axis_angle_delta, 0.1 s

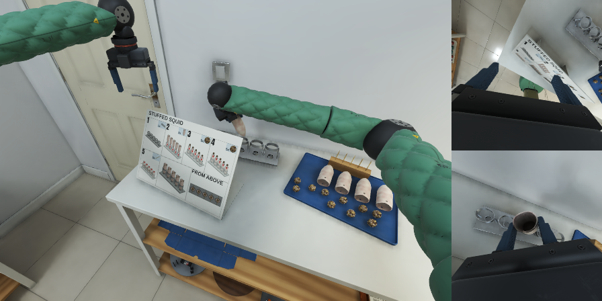R 909 -37 203, 61 -28 -74, 10 -90 42, 44. L 806 300 374, 0 0 -100, 0 -100 0, 110. Base. Camera 152 3 637, 77 0 -63, 0 -100 0

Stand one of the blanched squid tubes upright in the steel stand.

right position: 1.0 2.0 0.5; rotation: 0.71 -0.25 -0.66 9.8; gripper: 3.4
left position: 0.0 0.0 0.0; rotation: 0.66 -0.75 -0.04 0.1
base: 0.0 0.0 0.0
